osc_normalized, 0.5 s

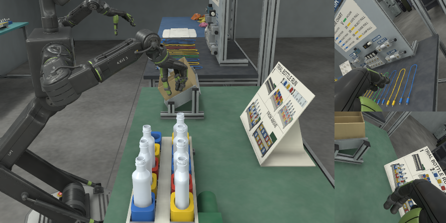R 441 -415 251, 9 -4 -100, 85 53 6, 32, tips 15 24 125, 24 71 126, 7 71 125, -10 40 66, -22 39 59. L 373 413 337, 30 11 -95, -89 -32 -31, 96, tips 15 12 123, 21 -106 124, 4 -106 125, -13 -107 122, -28 -104 102. Base. Camera 158 -1523 654, 21 90 -39, 97 -23 -2

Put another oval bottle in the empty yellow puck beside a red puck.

[0.094, 0.760, 0.004, -0.052, -0.126, 0.081, 0.33, 0.000, 0.000, 0.000, 0.000, 0.000, 0.000, 0.000, 0.000, 0.000, 0.000, 0.000, 0.000, 0.000, 0.000, 0.000, 0.001, 0.002, -0.001, 0.000, 0.000, 0.000, -1.00, 0.000, 0.000, 0.000, 0.000, 0.000, 0.000, 0.000, 0.000, 0.000, 0.000, 0.000, 0.000, 0.000, 0.000, 0.000, 0.000, 0.000, 0.000]
